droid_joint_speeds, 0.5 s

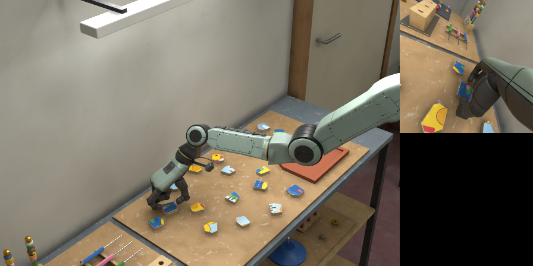R joints -21 39 51 29 -65 -53, 694 342 29, 0 0 -100, 39 92 0, 29, tips 22 23 129, 22 90 130, 8 53 89, -13 48 80. Torso joints 677. Base. Camera -359 1302 1227, 58 -61 -54, -74 -68 -2

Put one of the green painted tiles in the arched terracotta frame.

[0.00, 0.01, -0.06, 0.01, 0.05, -0.03, 0.82, 0.000, 0.007, 0.001, 0.001, -0.011, 0.000, 0.000, 0.000, 0.000, 0.000, 0.000, 0.000, 0.000, 0.000, 0.000, 0.000]
